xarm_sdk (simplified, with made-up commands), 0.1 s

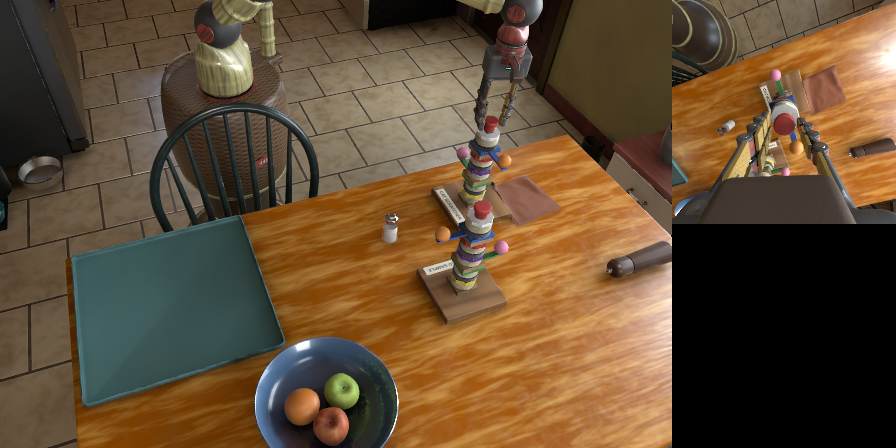R 742 321 297, -1 0 -100, 57 82 -1, 42. Base. Camera 1381 -679 1130, -53 43 -73, 63 78 1
arm.set_servo_cartesian([742.0, 321.4, 296.9, -179.6, -0.2, 145.2])
arm.set_gripper_position(273)
base.move(0.0, 0.0, 0.0)

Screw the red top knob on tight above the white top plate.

arm.set_servo_cartesian([742.0, 322.3, 295.7, -179.7, -0.4, 172.4])
